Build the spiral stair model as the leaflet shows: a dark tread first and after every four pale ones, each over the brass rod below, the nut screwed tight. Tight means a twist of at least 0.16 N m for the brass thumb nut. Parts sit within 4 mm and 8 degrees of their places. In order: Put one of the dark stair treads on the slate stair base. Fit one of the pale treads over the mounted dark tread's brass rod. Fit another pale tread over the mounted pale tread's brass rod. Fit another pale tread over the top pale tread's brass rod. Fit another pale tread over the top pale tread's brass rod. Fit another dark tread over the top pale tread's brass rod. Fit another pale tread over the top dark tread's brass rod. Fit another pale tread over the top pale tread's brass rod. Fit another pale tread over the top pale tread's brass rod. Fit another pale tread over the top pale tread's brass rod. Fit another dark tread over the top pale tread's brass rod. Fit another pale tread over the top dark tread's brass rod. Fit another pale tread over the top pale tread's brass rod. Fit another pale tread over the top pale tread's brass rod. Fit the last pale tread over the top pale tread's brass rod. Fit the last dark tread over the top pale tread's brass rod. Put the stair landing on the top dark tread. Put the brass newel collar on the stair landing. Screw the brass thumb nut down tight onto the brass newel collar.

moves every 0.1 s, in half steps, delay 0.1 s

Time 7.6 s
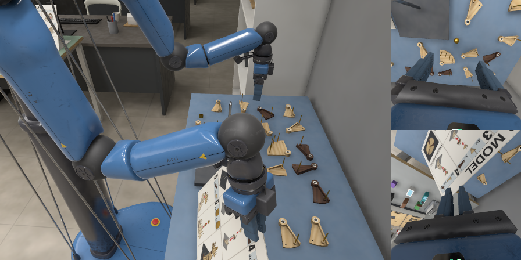C540 R527629319519597482570500572016e444602349 L558641474500600500520500598094e480597465

hold
B500500505
B501499513
B501498522
B502497531
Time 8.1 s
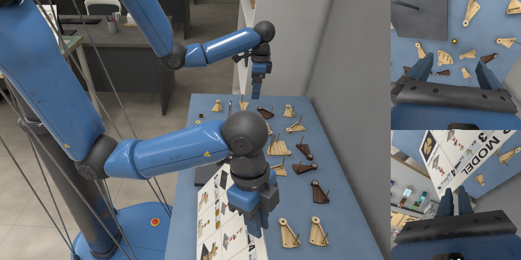C540 R531629323520597483567500574016e447602349 L555641479500600500516500599094e478597466

B502497539
B503496546
B503496553
B503495559
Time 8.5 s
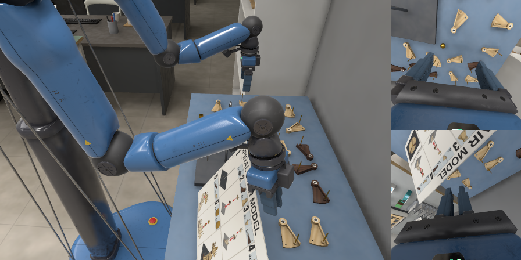C540 R543629339522597486556500583016e456602353 L545641496500600500502500600094e470597473

B503495564
B504494569
B505494574
B505494577
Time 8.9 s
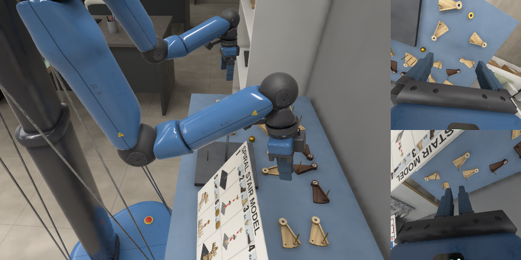C540 R557629365524597491537500593016e469602361 L526641520500600500481500598094e457597481

B505494579
B505494580
B504494580
B504494579
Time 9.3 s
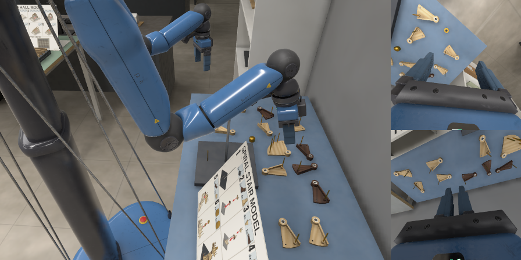C540 R566629399526597497513500599016e481602373 L497641541500600500457500590094e440597487

B504494577
L499498499 B505494575
B504494571
B504494566
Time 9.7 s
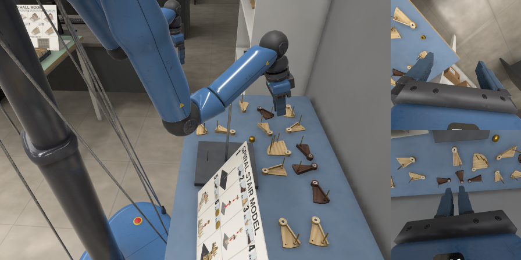C540 R566629431526597503490500599016e490602387 L466641554500600500437500578094e424597488

B504495561
B503496555
B502497548
B502497540
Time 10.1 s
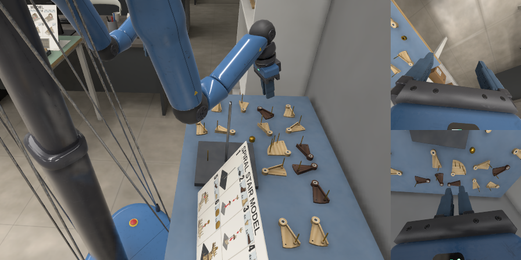C540 R561629455525597507473500596016e494602398 L442641559500600500425500566094e411597486

B502497532
B501498524
B501499516
B501499507
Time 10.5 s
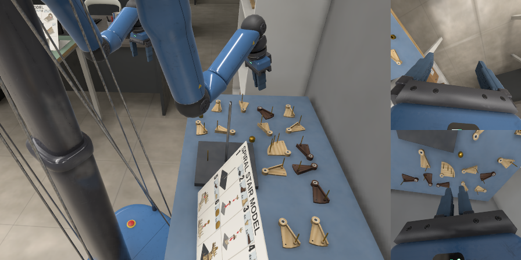C540 R557629466524597509465500594016e495602403 L431641559500600500420500560094e406598485

hold
hold
hold
R508516488501506497500
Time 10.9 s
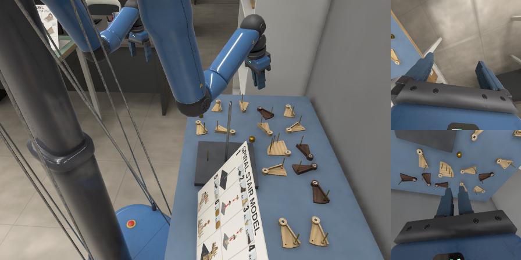C540 R557629466524597509465500594016e496602404 L430641559500600500420500560094e406597485

R520538473502512495500
R535562457502518493500
R548578445503524490500
R554582441504526488500
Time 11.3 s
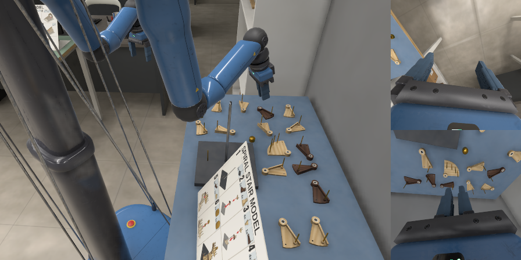C540 R565642457530595507478500598016e492604398 L430641559500600500420500560094e406597485

R555582436501526487500
R555582436501528487500
R557580437501528487500
R559578437499526487500
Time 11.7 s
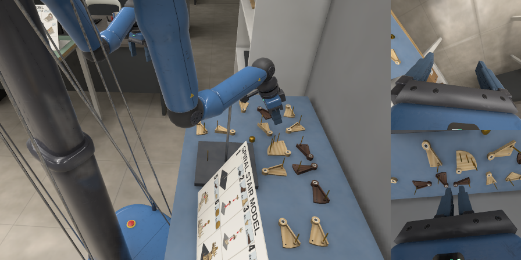C540 R577660443540592501499500600016e491604394 L430641559500600500420500560094e406597485

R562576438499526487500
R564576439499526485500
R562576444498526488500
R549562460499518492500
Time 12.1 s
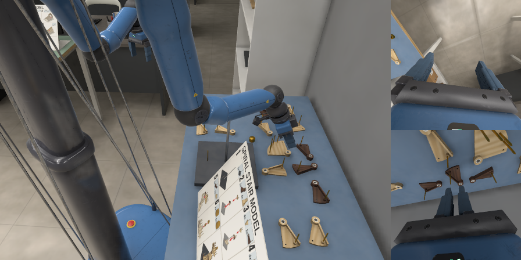C540 R591678430547588491518500598016e498603396 L430641559500600500420500560094e406598485

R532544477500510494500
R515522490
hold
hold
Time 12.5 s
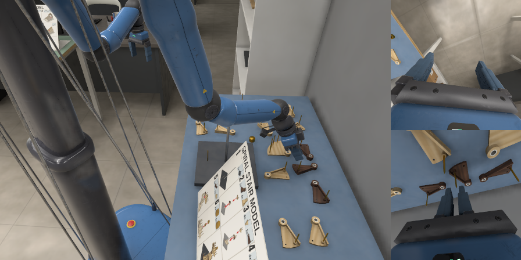C540 R595684427549587489523500597016e502602398 L431641559500600500420500560094e406597485

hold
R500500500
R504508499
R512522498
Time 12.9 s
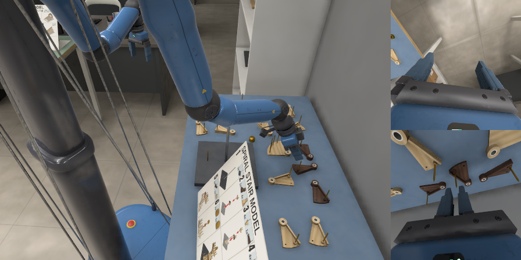C540 R595685427549587489523500597016e503602398 L430641559500600500420500560094e406597485

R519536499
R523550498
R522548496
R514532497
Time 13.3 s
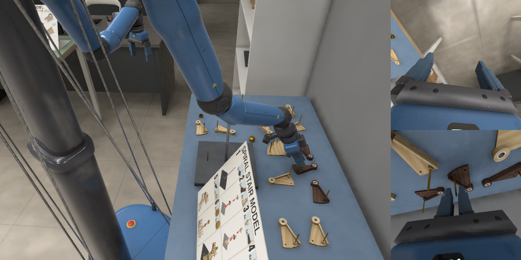C540 R600694426549587489523500597016e513597403 L430641559500600500420500560094e406597485

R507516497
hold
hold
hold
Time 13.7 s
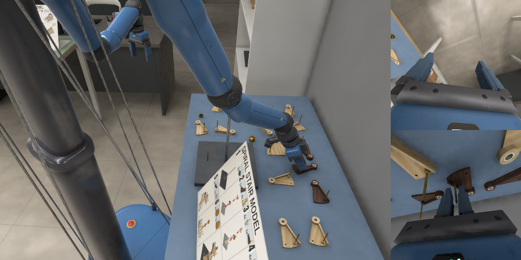C540 R601696426549587489523500597016e517596404 L430641559500600500420500560094e406597485

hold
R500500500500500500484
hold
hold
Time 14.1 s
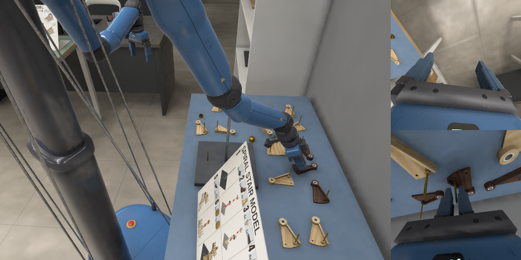C540 R601696426549587489523500597016e517596404 L431641559500600500420500560094e406597485

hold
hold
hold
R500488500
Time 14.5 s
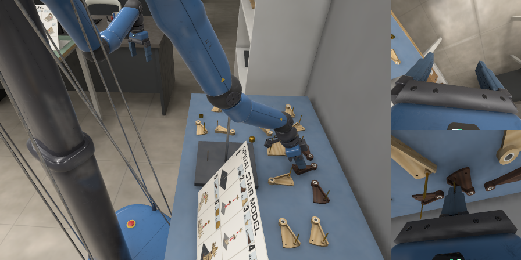C540 R601696426549587489523500597003e517596404 L430641559500600500420500560094e406597485

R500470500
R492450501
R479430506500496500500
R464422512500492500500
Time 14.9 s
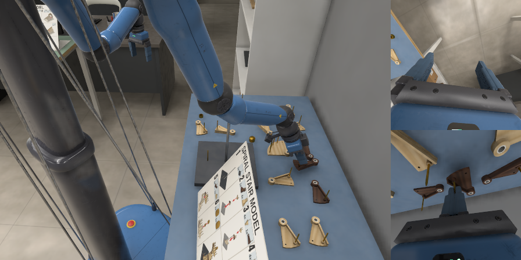C540 R598684427549587490521500598003e506600399 L431641559500600500420500560094e406597485

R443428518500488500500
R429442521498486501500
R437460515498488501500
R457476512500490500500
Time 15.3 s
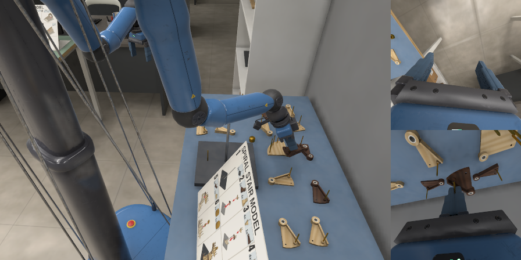C540 R586673430549587494512500599003e491604392 L430641559500600500420500560094e406597485

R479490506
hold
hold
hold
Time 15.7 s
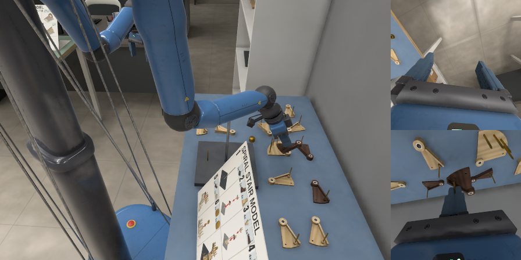C540 R583671431549587495510500600003e488605391 L431641559500600500420500560094e406597485

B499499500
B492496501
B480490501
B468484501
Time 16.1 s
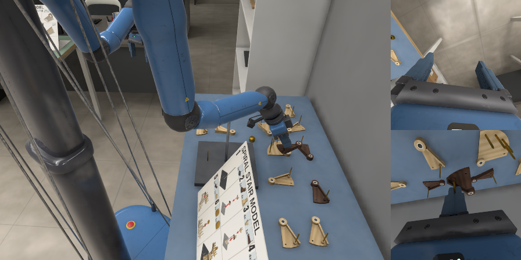C540 R582672428549587494510501600003e488605387 L430642556500600499420500559094e405597480

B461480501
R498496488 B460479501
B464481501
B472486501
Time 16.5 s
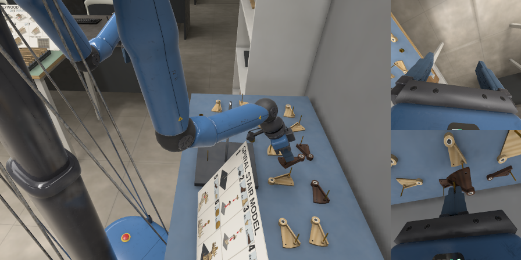C540 R579671407550587496509499600003e485605368 L426640534500600501419500559094e402597461

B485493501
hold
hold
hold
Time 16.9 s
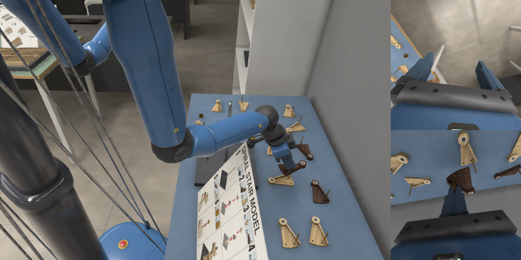C540 R578671405550587495509500600003e484605364 L425641532500600500419500559094e401598457

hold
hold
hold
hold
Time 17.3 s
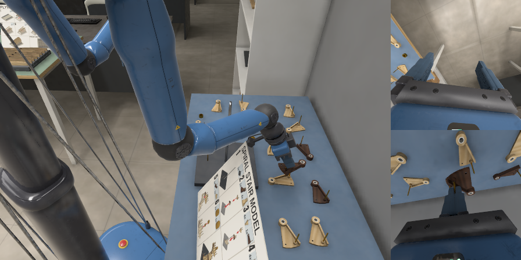C540 R578671404549587495509500600003e484605364 L425641531500600500419500559094e401597457

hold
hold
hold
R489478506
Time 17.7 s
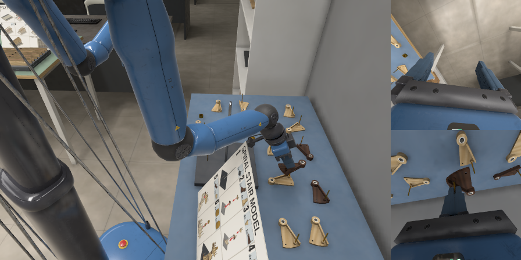C540 R578671405549587495509500600003e484605364 L425641532500600500419500559094e401598457

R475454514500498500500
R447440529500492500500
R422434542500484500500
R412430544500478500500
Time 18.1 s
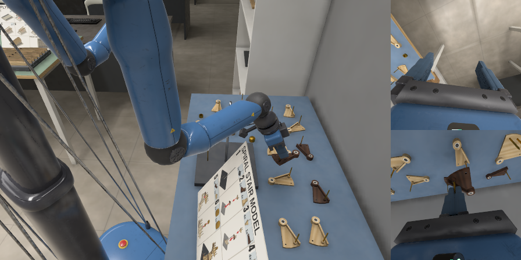C540 R567659411550587498503500600003e477605360 L425641532500600500419500559094e401597457

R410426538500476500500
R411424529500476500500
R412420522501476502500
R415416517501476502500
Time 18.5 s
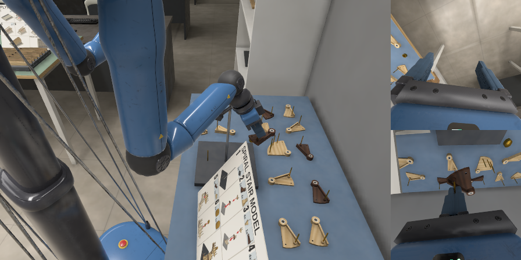C540 R547642418550587508485500599003e470604351 L425641532500600500419500559094e401597457

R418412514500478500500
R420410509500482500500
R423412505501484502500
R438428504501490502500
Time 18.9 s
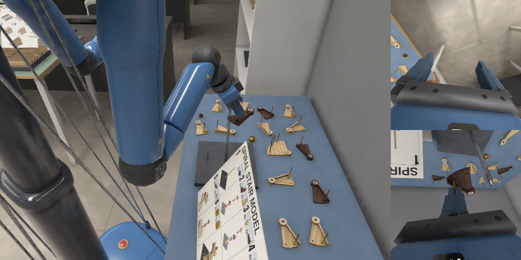C540 R529622420548586515470500596003e470604345 L425641532500600500419500559094e401597457

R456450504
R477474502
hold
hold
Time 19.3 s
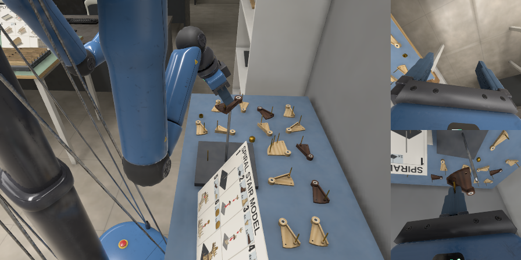C540 R523615420547587516469499595003e472604346 L425641532500600500419500559094e401597457

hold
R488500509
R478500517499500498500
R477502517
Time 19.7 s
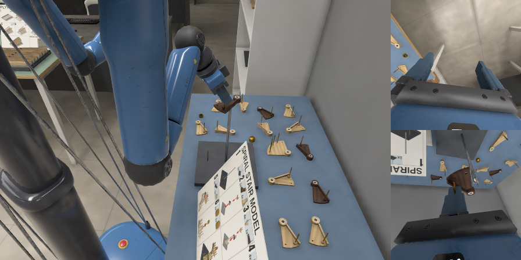C540 R521615422548586516469500595003e473604346 L425641532500600500419500559094e401597457

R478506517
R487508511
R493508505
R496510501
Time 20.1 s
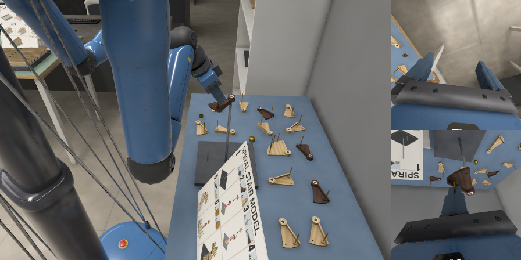C540 R518617425548586515469500595003e474604347 L425641532500600500419500559094e401597457

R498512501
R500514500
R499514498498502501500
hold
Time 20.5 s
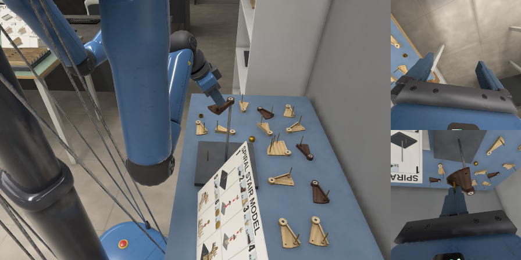C540 R517620425548587515470501595003e473604346 L425641532500600500419500559094e401597457

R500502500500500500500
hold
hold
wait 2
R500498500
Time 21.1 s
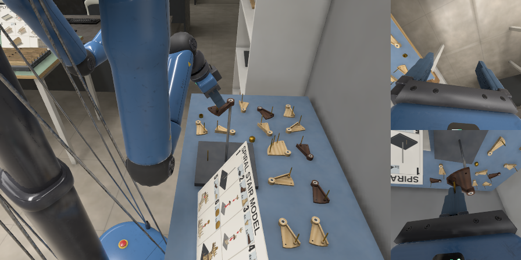C540 R517620425548587515470501595003e473604346 L425641532500600500419500559094e401597457

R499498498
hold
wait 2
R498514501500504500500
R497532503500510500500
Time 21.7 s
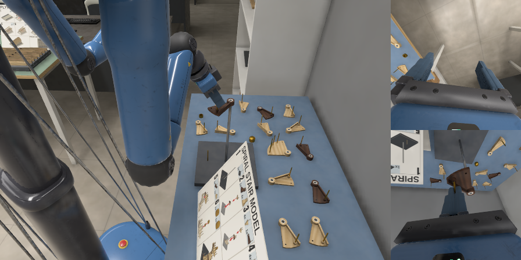C540 R517623425548586514472500596003e473604345 L425641532500600500419500559094e401597457

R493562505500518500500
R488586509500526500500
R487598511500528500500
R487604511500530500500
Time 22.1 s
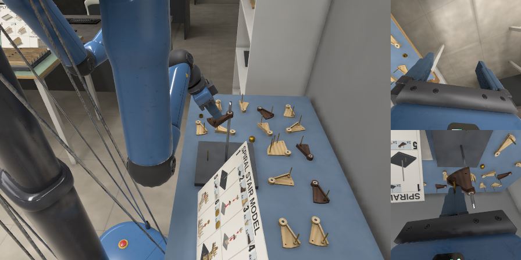C540 R515639427550586505488501599003e475604346 L425641532500600500419500559094e401597457

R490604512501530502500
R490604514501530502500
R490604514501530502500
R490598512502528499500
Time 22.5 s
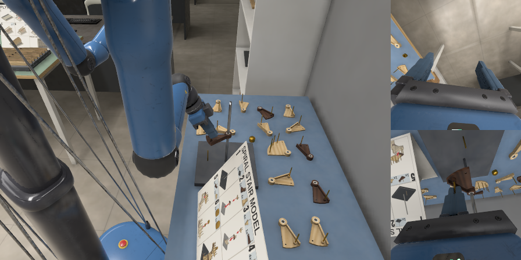C540 R513663430550586493512501599003e476605355 L425641532500600500419500559094e401598457

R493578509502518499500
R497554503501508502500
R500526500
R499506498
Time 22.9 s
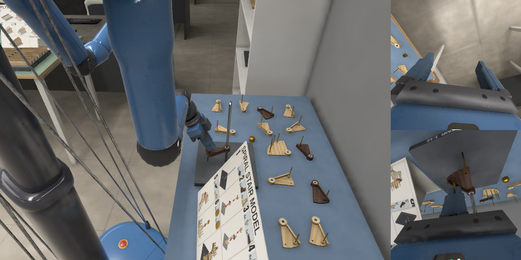C540 R513676431549586489521501598003e477605360 L425641532500600500419500559094e401598457

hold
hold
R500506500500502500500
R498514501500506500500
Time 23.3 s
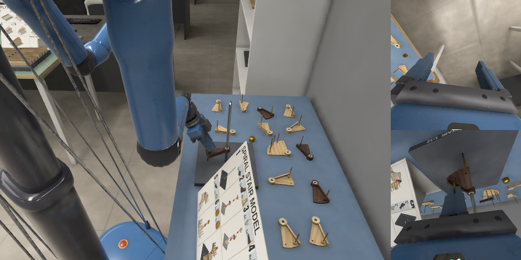C540 R512676431549586489522500598003e477605360 L425641532500600500419500559094e401597457

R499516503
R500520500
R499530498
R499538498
